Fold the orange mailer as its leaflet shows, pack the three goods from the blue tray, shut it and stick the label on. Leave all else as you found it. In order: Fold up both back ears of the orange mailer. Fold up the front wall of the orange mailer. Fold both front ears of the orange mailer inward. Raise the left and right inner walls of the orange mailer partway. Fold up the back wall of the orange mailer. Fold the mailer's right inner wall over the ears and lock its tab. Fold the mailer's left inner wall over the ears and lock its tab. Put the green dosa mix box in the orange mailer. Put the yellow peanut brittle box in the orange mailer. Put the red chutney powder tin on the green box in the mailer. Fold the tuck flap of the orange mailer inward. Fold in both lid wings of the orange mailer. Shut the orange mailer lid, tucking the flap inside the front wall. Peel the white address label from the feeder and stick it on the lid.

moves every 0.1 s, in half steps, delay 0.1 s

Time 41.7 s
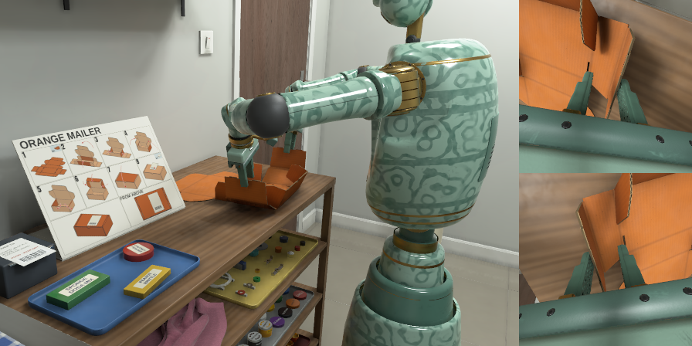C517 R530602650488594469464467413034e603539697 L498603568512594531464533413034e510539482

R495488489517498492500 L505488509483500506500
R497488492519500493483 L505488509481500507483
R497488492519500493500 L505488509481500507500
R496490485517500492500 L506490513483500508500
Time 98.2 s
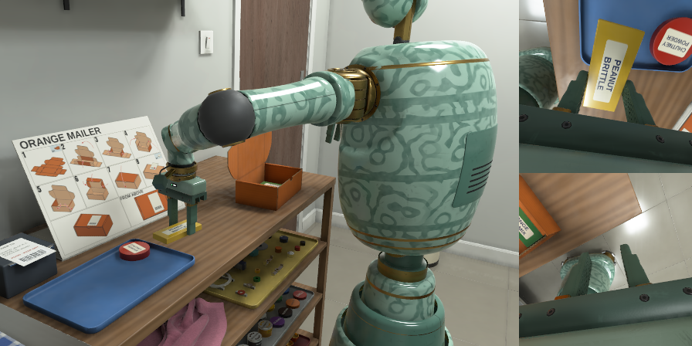C517 R568589646488599512568500573040e643516656 L464611500499600500422500562047e492532436

L569480611500540498500
L569478613500540498500
L570478615500540500500e438494608
L570478615502540500500e445488617
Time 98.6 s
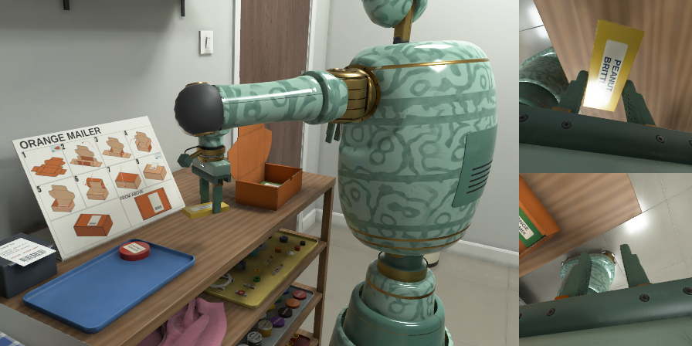C517 R568589645488599512568500573040e643516656 L478607524500600499443500582047e479531452

L569478613502540500500e454486623
L569480611500542498500e465488632
L566488606500550498500e477494630
L562494604502560498500
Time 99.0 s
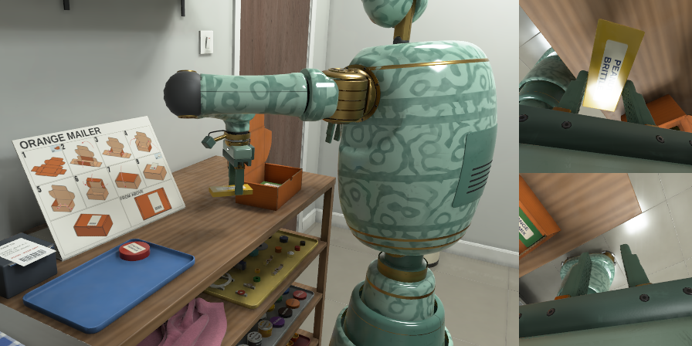C517 R568589646488599512568500573040e643516656 L492603547500600499470501595047e469529479

L560498603502564500500
L560498605500564500500
L554500605500556500500
L546504602502542498500
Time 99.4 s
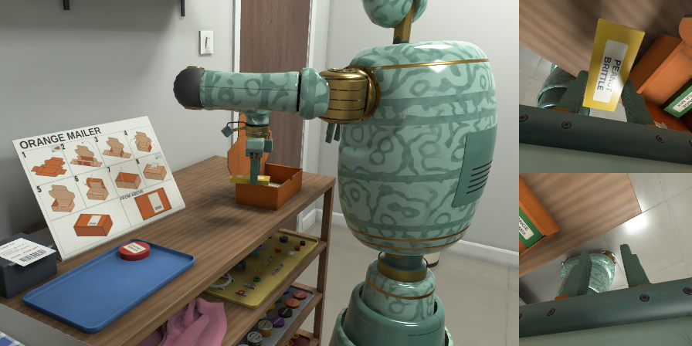C517 R568589646488599512568500573040e643516656 L504602569500600499514501599047e469529505

L539508598502530498500
L533510598502524500500
L526516589502518500500
L520528576502514500500
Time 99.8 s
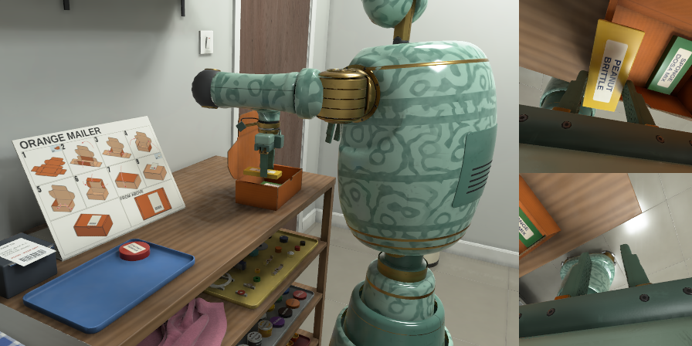C517 R568589646488599512568500573040e643516656 L511604589500600499535501594047e476532527

L508550546
L497568518502502500500
L493580503
L494578499
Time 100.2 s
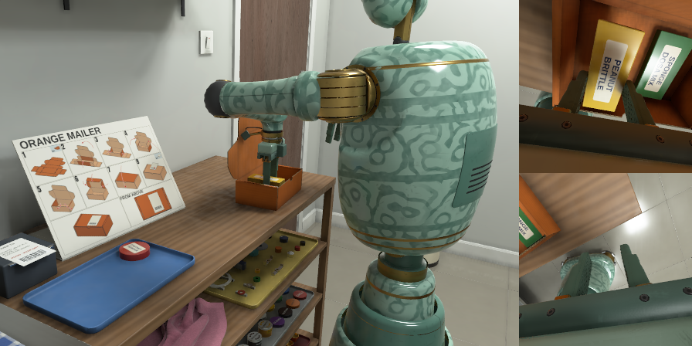C517 R568589646488599512568500573040e643516656 L513615597500600499540501592047e482539536

L496564499
L496548499502500500510
L496526499
hold
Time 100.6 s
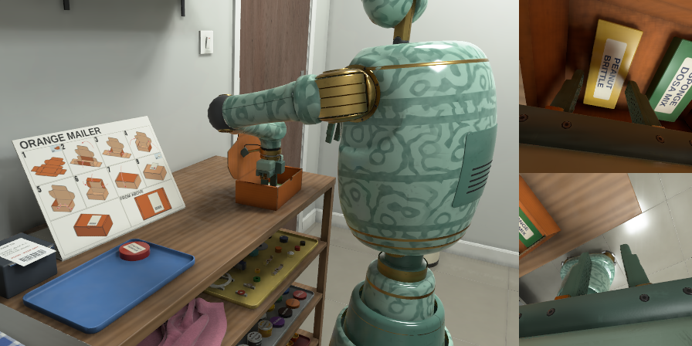C517 R568589646488599512568500573040e643516656 L513628597500600500540500592057e484548536

hold
hold
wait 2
L500458498
L501418496
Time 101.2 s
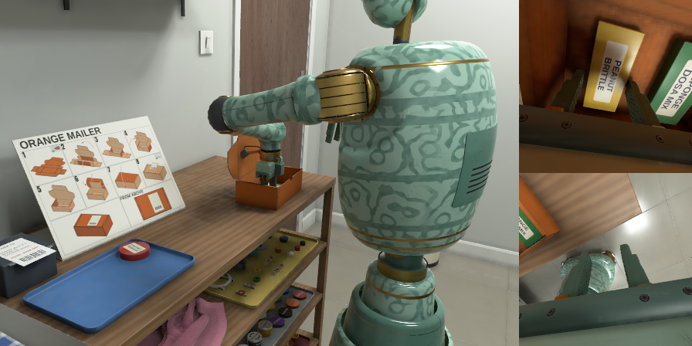C517 R568589646488599512568500573040e643516656 L513628597500600500540500592057e484549536

L498400486
L492410469498498500508
L476430438498494500500
L462452412500490500522
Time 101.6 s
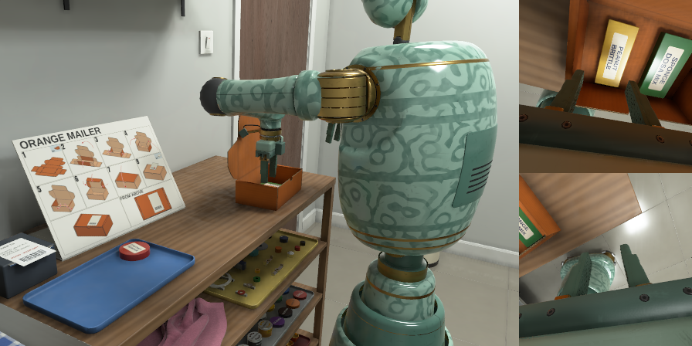C517 R568589646488599512568500573040e643516656 L512609593500600500539500592065e480538533

L446474393500484500500
L439486386498478500513
L436492384498476500500e468494370
L435494386498478500514
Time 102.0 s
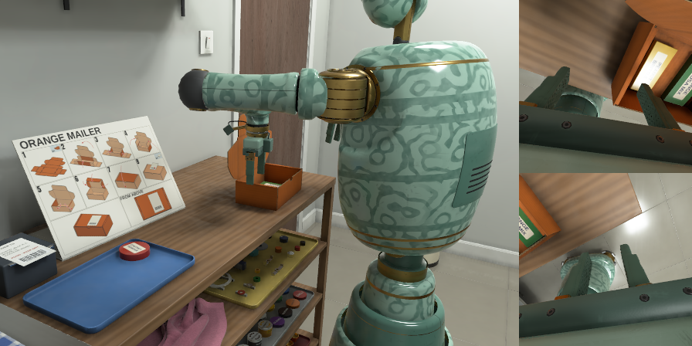C517 R568589646488599512568500573040e643516656 L501604571500600501527499596092e470531512

L434494383498478500500
L431494385498476500500
L424500396498478500500
L414508409498480500500
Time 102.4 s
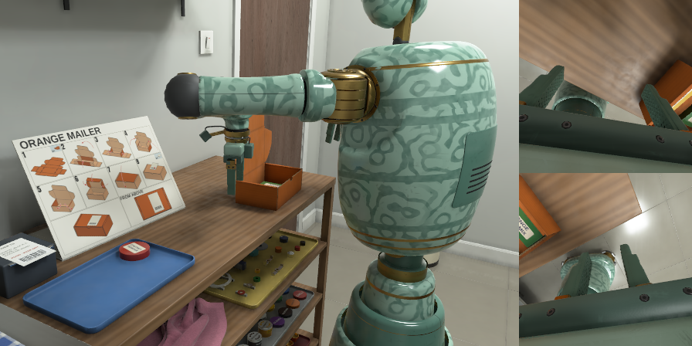C517 R568589646488599512568500573040e643516656 L488603548500600501512499599106e468531484

L409514416498482500500
L408514420498484502500
L408514420500484502500
L410514421500484502500
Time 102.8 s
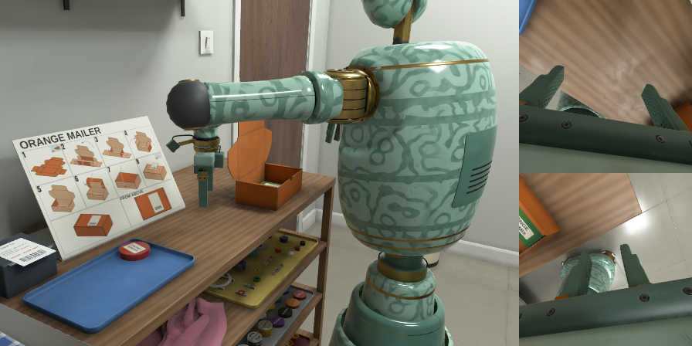C517 R568589646488599512568500573040e643516656 L470605531500600500500500600106e474532464

L410514421500482500500
L410512421498482500500
L408512422500482502500
L410512423500484502500
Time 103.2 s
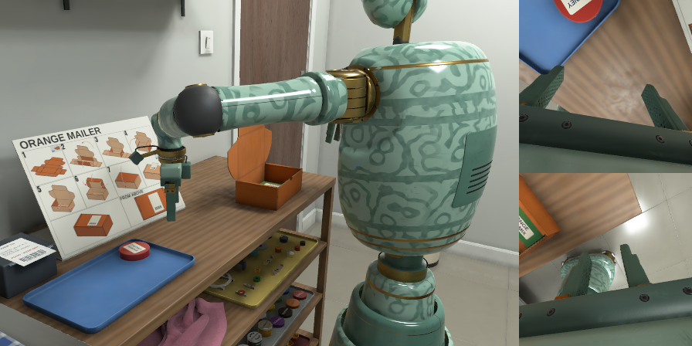C517 R568589646488599512568500573040e643516656 L451608515501600500487500599106e479532453

L410514421500484502500
L415512427500484502500
L448508454
L480502483
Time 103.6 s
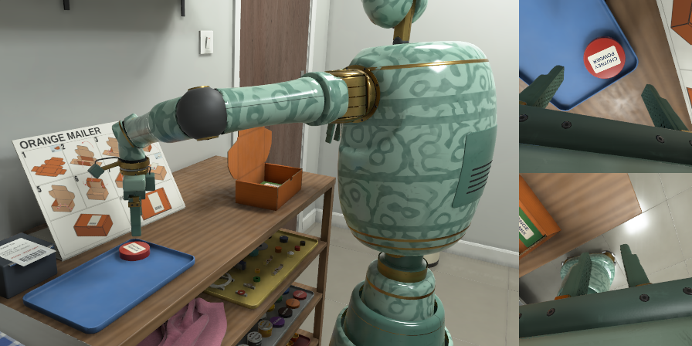C517 R568589646488599512568500573040e643516656 L433611499500600500476500597106e481533450

hold
hold
hold
hold
L504536499500500500497
